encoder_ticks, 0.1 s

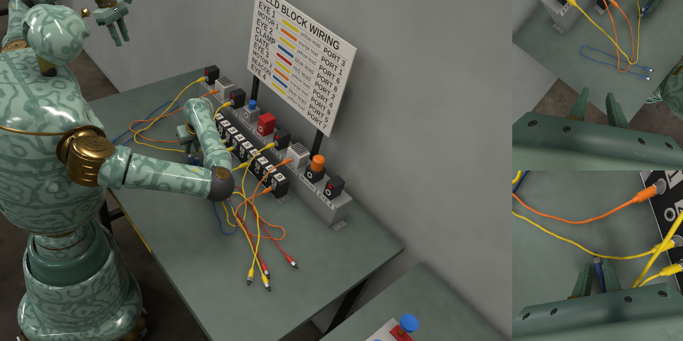R joints 82 37 -80 112 107 -97 24, 454 -90 902, 5 23 -97, 98 -20 0, 21. L joints 110 77 -73 118 150 -115 21, 412 311 1115, 16 -30 -94, -89 -45 -1, 32. Torso joints 287. Base. Camera -125 -1019 1937, 49 51 -71, 79 -60 12
2979,2468,1135,3324,3267,948,2321,21,3301,2926,1220,3396,3752,745,2288,32,287,0,0,2048

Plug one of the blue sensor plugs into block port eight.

2968,2450,1129,3311,3246,957,2329,21,3301,2926,1220,3396,3753,745,2288,32,287,0,0,2048
